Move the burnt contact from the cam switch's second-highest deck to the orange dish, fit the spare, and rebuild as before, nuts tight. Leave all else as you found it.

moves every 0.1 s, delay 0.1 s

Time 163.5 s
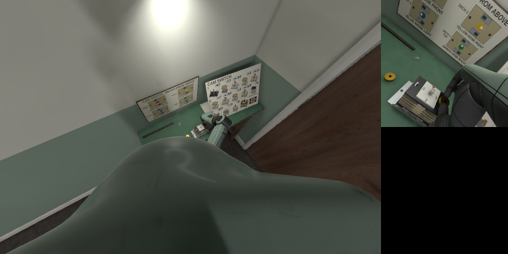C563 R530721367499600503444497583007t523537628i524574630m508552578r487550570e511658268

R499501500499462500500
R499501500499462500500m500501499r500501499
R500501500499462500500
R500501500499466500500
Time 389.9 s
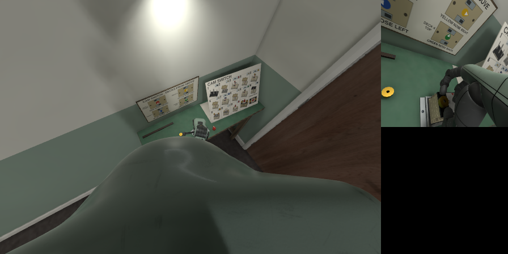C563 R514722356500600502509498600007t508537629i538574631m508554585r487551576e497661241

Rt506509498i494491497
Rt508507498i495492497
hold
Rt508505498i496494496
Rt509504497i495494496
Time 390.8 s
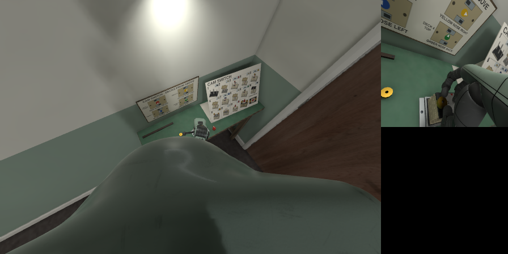C563 R514721357500600503509497600004t513539629i530571630m508554585r487551576e497661241

Rt510507497
Rt506499500i498503501
Rt503497500i499506501
Rt502495500i499509501
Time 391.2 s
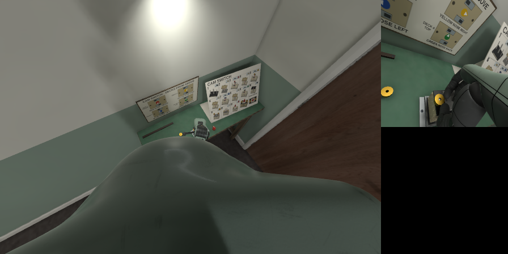C563 R514721356500600502509498600003t520539628i525570630m508554585r487551576e497661241

Rt500496500i501506501
Rt494499500i506501500
Rt489501500i511497500
Rt487503500i512495500
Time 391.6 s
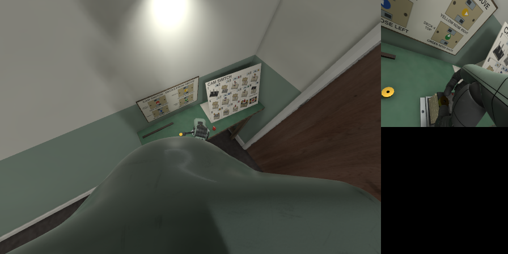C563 R514722356500600502509498600012t520535628i526578631m508554585r487551576e497661240

Rt491504500i507494500
Rt498506500i501493499
Rt505509499i496492498
Rt507510498i494491497
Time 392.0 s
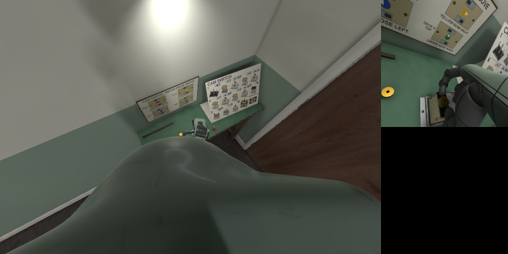C563 R514722356500600502509498600004t508539628i537571631m508554585r487551576e497661240

Rt507506498i495494497
hold
Rt509505497i495494496
Rt510504497i494494496
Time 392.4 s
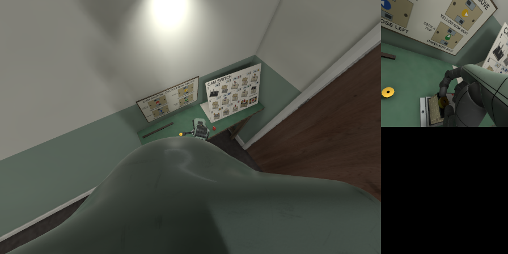C563 R514721357500600503509497600001t509542629i535570631m508554585r487551576e497661241

Rt511504497i494495496
Rt511505497i494495497
Rt511506496i495495497
Rt510507496
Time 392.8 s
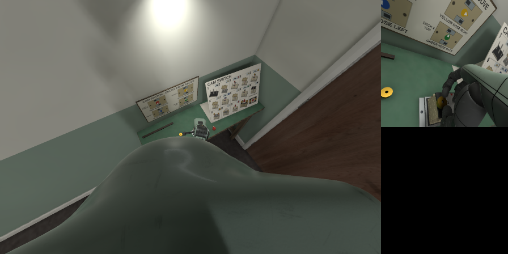C563 R514721357500600503509497600005t514539629i529571630m508554585r487551576e497661241

Rt509507496i498495498
Rt505498500i499504501
Rt502495500i499508501
Ri500509502
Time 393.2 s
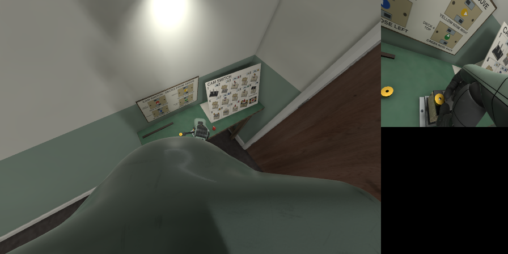C563 R514721356500600502509498600003t521539627i524570629m508554585r487551576e497661241

Rt497497500i504504501
Rt491500500i509499500
Rt487502501i512496500
Rt489504501i510495500
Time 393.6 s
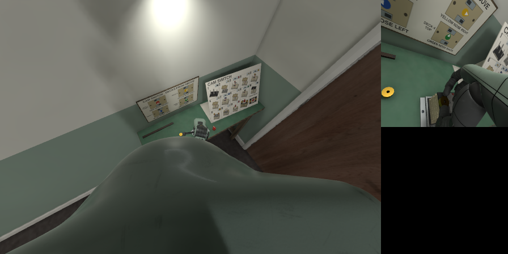C563 R514722356500600502510498600012t518535628i529578631m508554585r487551576e497661240

Rt495505500i504494499
Rt502508499i497492498
Rt506510498i494490497
Rt507507499
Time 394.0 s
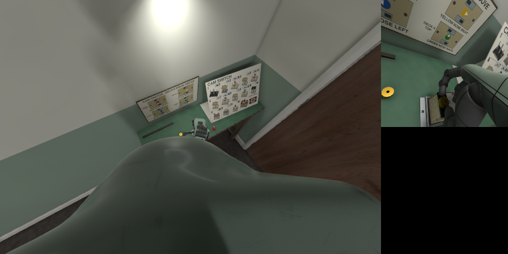C563 R514722356500600502510498600002t509541628i537570630m508554585r487551576e497661240

Rt507506498i495494497
Rt508505497
Rt509505497i494494496
Rt511504497i494494496
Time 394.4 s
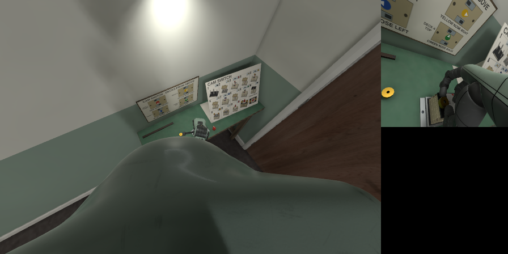C563 R514721357500600503509497600001t509542629i535571631m508554585r487551576e497661241

Rt512505497i494495496
Rt512506496i495494496
Rt511507496i496495497
Rt510507496
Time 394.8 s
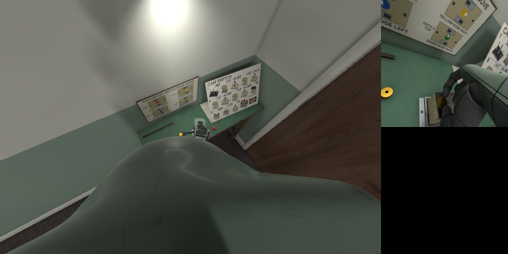C563 R514721357500600503509497600005t514538629i528572630m508554585r487551576e497661241

Rt507507496
Rt506503498i499500500
Rt504499499i499505501
Rt504497499i499507501
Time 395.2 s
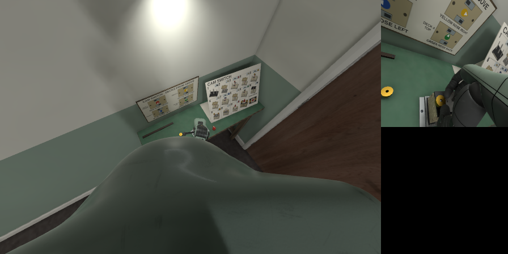C563 R514721357500600503509497600006t519537629i525571629m508554585r487551576e497661241

hold
hold
hold
hold
